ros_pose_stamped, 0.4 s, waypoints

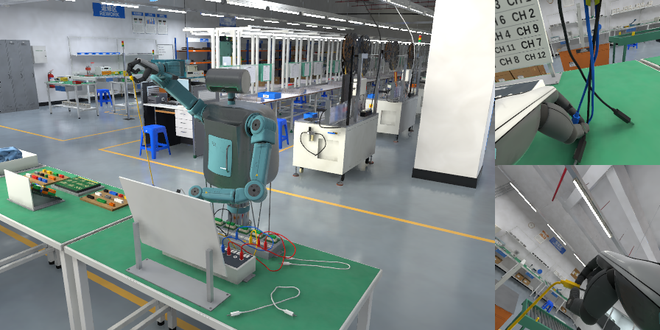R 557 -43 711, 82 0 -57, 57 0 82, 1, tips 19 35 106, 19 56 109, 7 45 63. L 485 74 19, 28 -42 -86, -83 -56 0, 0, tips 19 -38 123, 16 -54 124, 7 -44 66. Base. Camera 1275 1563 832, -62 -73 -28, -76 65 1
right_pose: {position: {x: 0.5571, y: -0.0429, z: 0.7105}, orientation: {x: 0.627, y: 0.628, z: 0.325, w: 0.327}}
right_gripper: {position: 0.0006}
right_thumb: {thumb_x: 0.0186, thumb_y: 0.0345, thumb_z: 0.1063}
right_index: {index_x: 0.0185, index_y: 0.0557, index_z: 0.1086}
right_middle: {middle_x: 0.0065, middle_y: 0.0446, middle_z: 0.0628}
left_pose: {position: {x: 0.4851, y: 0.0737, z: 0.0187}, orientation: {x: 0.851, y: -0.455, z: 0.231, w: 0.122}}
left_gripper: {position: 0.0000}
left_thumb: {thumb_x: 0.0193, thumb_y: -0.0383, thumb_z: 0.1231}
left_index: {index_x: 0.0165, index_y: -0.0538, index_z: 0.1243}
left_middle: {middle_x: 0.0067, middle_y: -0.0444, middle_z: 0.0665}
base: {forward: 0.0000, left: 0.0000, turn_left: 0.000}

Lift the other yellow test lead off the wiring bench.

right_pose: {position: {x: 0.5572, y: -0.0430, z: 0.7102}, orientation: {x: 0.630, y: 0.625, z: 0.325, w: 0.327}}
right_gripper: {position: 0.0000}
right_thumb: {thumb_x: 0.0223, thumb_y: 0.0529, thumb_z: 0.0950}
right_index: {index_x: 0.0225, index_y: 0.0398, index_z: 0.0969}
right_middle: {middle_x: 0.0065, middle_y: 0.0441, middle_z: 0.0635}
left_pose: {position: {x: 0.4840, y: 0.0742, z: 0.0153}, orientation: {x: 0.851, y: -0.457, z: 0.227, w: 0.124}}
left_thumb: {thumb_x: 0.0158, thumb_y: -0.0398, thumb_z: 0.1226}
left_index: {index_x: 0.0164, index_y: -0.0511, index_z: 0.1234}
left_middle: {middle_x: 0.0063, middle_y: -0.0444, middle_z: 0.0663}
base: {forward: -0.0006, left: -0.0001, turn_left: 0.000}
